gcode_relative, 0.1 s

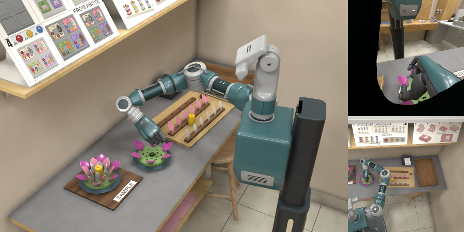R 445 -188 85, -47 -37 -80, -70 71 8, 29, tips 15 16 107, 16 77 107, 6 44 75, -10 40 66, -22 39 60. Base. Camera -10 1113 1125, 25 -79 -56, -95 -30 0

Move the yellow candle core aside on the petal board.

G91 G1 X-0.9 Y-4.9 Z0.6 A0.4 B-0.5 C-4.1 S28.1
